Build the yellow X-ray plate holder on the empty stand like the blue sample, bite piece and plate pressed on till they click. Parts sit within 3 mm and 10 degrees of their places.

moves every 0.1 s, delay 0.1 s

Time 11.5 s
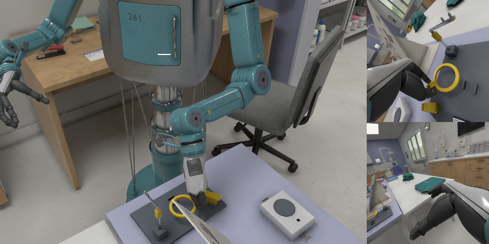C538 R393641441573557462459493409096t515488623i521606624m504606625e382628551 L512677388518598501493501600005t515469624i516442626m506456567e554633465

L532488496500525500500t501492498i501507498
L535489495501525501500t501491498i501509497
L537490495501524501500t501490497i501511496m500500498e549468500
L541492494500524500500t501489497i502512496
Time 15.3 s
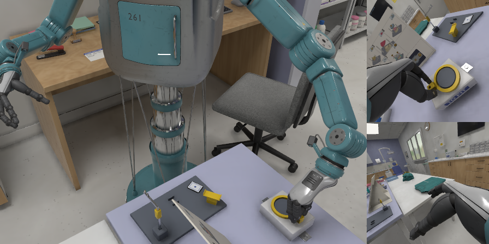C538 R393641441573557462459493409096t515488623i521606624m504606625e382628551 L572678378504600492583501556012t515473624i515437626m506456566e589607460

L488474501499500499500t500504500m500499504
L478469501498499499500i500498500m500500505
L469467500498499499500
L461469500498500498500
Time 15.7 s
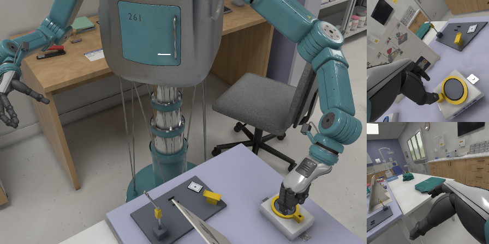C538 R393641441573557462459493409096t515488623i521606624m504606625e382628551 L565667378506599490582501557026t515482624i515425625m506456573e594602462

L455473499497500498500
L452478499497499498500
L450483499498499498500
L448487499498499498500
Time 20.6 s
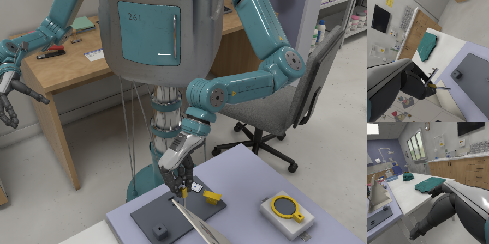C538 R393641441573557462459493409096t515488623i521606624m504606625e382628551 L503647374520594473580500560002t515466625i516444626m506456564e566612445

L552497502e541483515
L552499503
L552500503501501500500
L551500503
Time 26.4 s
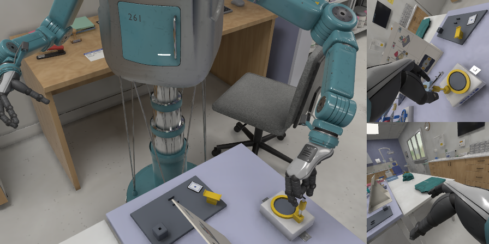C538 R393641441573557462459493409096t515488623i521606624m504606625e382629551 L571660380517596476582500558026t515482625i515425626m506456568e603591468

L473471511500492500500
L466478512500491500500m500500503
L460489513501490500500
L456500514501490500500
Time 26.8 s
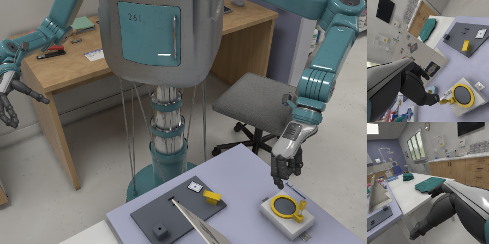C538 R393641441573557462459493409096t515488623i521606624m504606625e382629551 L562649384519595477576500565030t515485625i515422626m506456573e606584469

L456510514500489500500
L457517514499489500500
L459522513499489500500
L460526512500490499500
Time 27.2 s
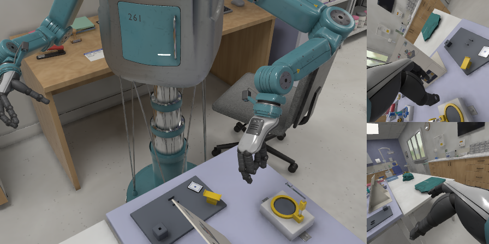C538 R393641441573557462459493409096t515488623i521606624m504606625e382629551 L542651390523595481564500577030t515485625i515422626m506457574e600597467

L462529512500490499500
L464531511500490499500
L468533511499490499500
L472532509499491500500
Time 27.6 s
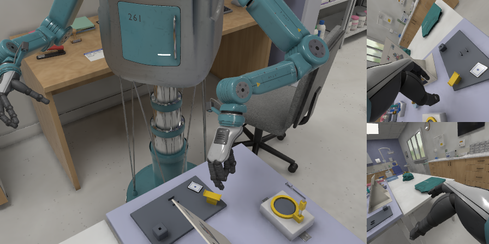C538 R393641441573557462459493409096t515488623i521606624m504606625e382629551 L526663396527595485551499586030t515485625i515422626m506457574e586615465

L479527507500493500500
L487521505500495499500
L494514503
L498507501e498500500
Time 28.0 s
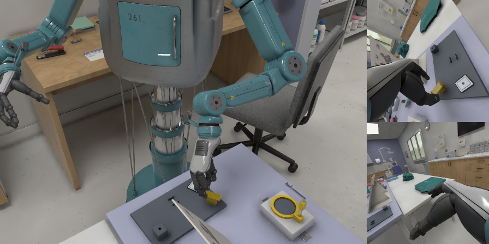C538 R393641441573557462459493409096t515488623i521606624m504606625e382629551 L517674399529595487541500591030t515485625i515422626m506457574e575625467

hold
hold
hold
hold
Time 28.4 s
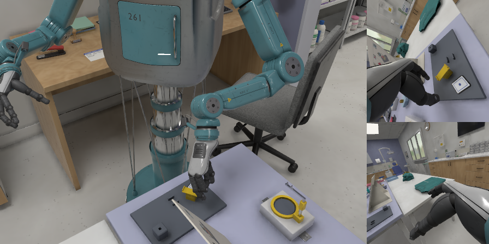C538 R393641441573557462459493409096t515488623i521606624m504606625e382628551 L516676399529595487540500591030t515485625i515422626m506457574e574625467

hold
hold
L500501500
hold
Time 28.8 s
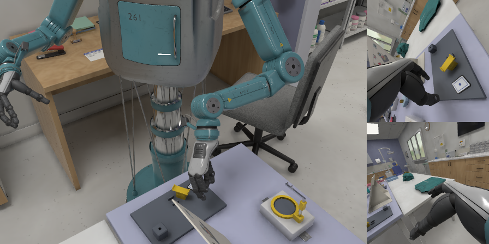C538 R393641441573557462459493409096t515488623i521606624m504606625e382628551 L516676399529595487541500591030t515485625i515422626m506457574e574625467

hold
L496498501
L490495502
L480492504
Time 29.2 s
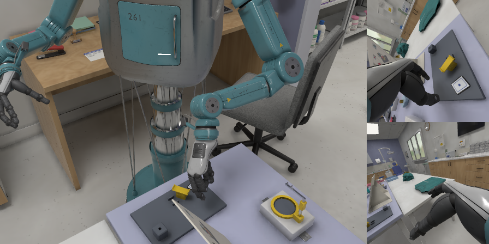C538 R393641441573557462459493409096t515488623i521606624m504606625e382628551 L515676399529595487540500591030t515485625i515422626m506457574e574626467

L472492506500499500500
L465494507
L463497507
L470501506
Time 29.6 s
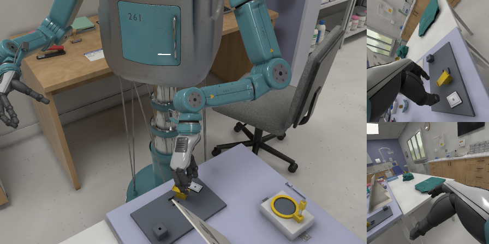C538 R393641441573557462459493409096t515488623i521606624m504606625e382628551 L503673402529595488540500592030t515485625i515422626m506457574e565629465

L479505505
L489505502
L496504500
L499502500500500501500
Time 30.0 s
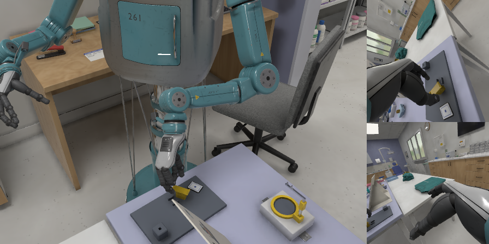C538 R393641441573557462459493409096t515488623i521606624m504606625e382628551 L495675404529595488539500592030t515485625i515422626m506457574e557632465

L500501500
hold
hold
L501503500t500497500i500503500
L502507500t500494500i500505500
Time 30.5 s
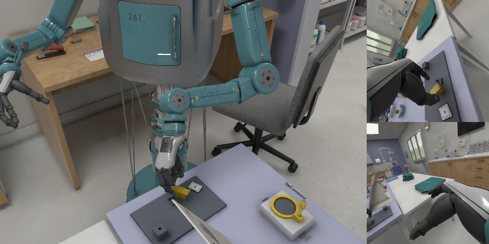C538 R393641441573557462459493409096t515488623i521606624m504606625e382628551 L495675404529595488539500592030t515485625i515422626m506457574e557632465

L504511499i500505500
L505514498t500495500i500505500
L505516498t500496500i500505500e504499501
L504514499t500496500i500506500
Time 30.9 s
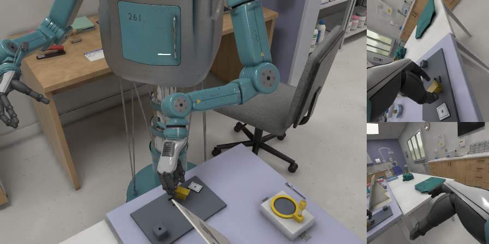C538 R393641441573557462459493409096t515488623i521606624m504606625e382628551 L497679403529595488539500592022t515479625i515427626m506457574e558632466

L503510499t500495500i500506500
L502507500t500495500i500506500
Lt500495500i500505500
Lt500495500i500505500
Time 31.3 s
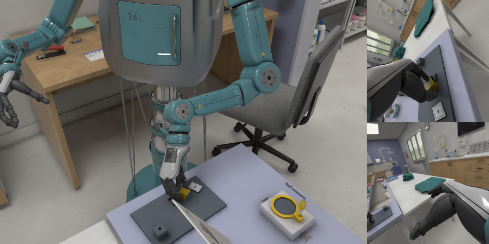C538 R393641441573557462459493409096t515488623i521606624m504606625e382628551 L497683403528595487540500592015t515475625i515434626m507457574e558632466

Lt500495500i500505500
Lt500495500i501505500
Lt500495500i501506500
Lt500494500i501506500
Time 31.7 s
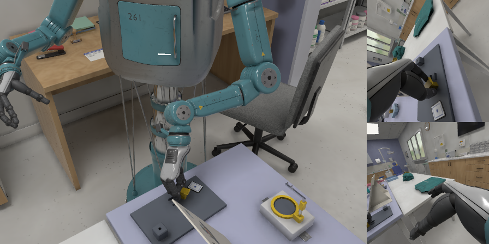C538 R393641441573557462459493409096t515488623i521606624m504606625e382628551 L498684403529595488540500592005t515469625i516441626m507457574e558632466

Lt500496498i500504498m500500499
Lt501491497i501508497m500500497
Lt501488495i502512495
Lt501488496i502511496m500500497
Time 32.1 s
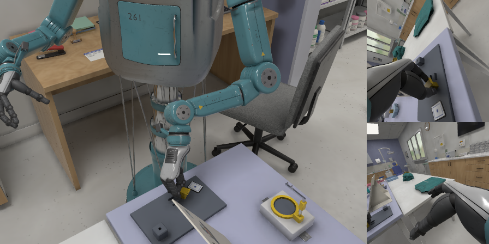C538 R393641441573557462459493409096t515488623i521606624m504606625e382628551 L498684403529595488540500592003t515468625i516442626m507457574e558632466

Lt501488497i502512496m500500497
L500497500t501488497m500500497
L502493499499501500500m500500497
L507486498499503500500
